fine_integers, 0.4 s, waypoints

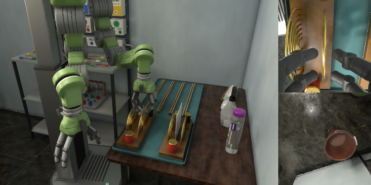R 202 -536 155, 0 0 -100, 48 88 0, 126, tips 18 -74 147, 18 74 147, -18 74 147, -18 -74 147. L 379 -196 139, 0 0 -100, 98 -18 0, 20, tips 18 19 147, 18 -17 147, -18 -17 147, -18 17 146. Base. Camera 511 -1138 698, -14 88 -45, 99 16 -1
20212,-53559,15489,-7801,-30420,-4,12610,1844,-7384,14667,1842,7367,14672,-1842,7368,14672,-1842,-7366,14673,37946,-19621,13879,24085,20153,-31,1965,1838,1866,14650,1842,-1699,14676,-1842,-1733,14674,-1842,1699,14625,0,0,0

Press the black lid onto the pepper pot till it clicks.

20205,-53558,15491,-7800,-30421,-7,12610,1844,-7381,14668,1842,7362,14674,-1842,7362,14675,-1842,-7362,14675,38009,-19187,14398,24085,20153,-30,3187,1838,2418,14646,1842,-2393,14681,-1842,-2381,14673,-1842,2358,14627,-1,-2,0
